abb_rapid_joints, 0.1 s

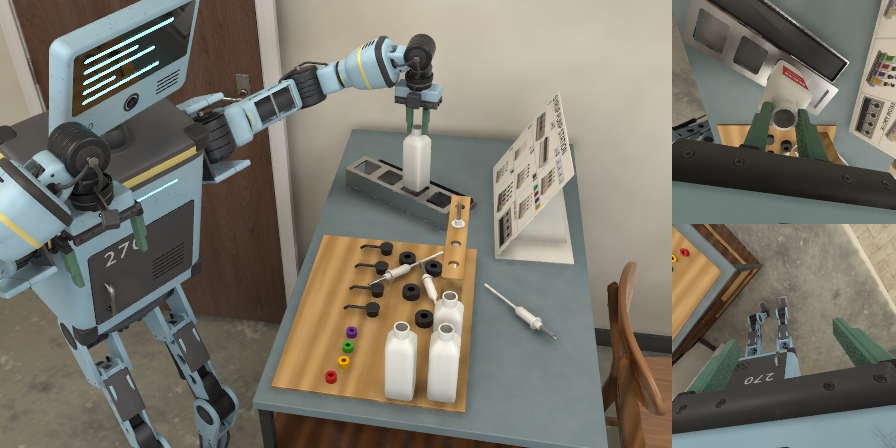R joints 133 41 -68 113 127 -115 85, 318 -181 433, 0 0 -100, 0 -100 0, 110. L joints 129 101 -90 75 -101 111 -99, 246 745 247, 0 0 -100, 95 31 0, 28. Torso joints 482. Base. Camera 1220 -583 1172, -56 58 -60, 74 67 -4
T_ROB_R: MoveAbsJ [132.6,40.8,-68.4,112.8,127.3,-115.1,84.7], vmax, fine, tool0;
T_ROB_R: g_MoveTo 110.0;
T_ROB_L: MoveAbsJ [129.4,100.7,-90.1,75.0,-100.6,110.8,-99.3], vmax, fine, tool0;
T_ROB_L: g_MoveTo 28.5;
Set_torso [481.8];
Set_base [0.0,0.0,0.0];

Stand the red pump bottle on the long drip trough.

T_ROB_L: MoveAbsJ [128.9,100.9,-90.8,75.3,-99.7,110.1,-98.4], vmax, fine, tool0;
T_ROB_L: g_MoveTo 0.3;
Set_base [0.0,0.1,0.0];
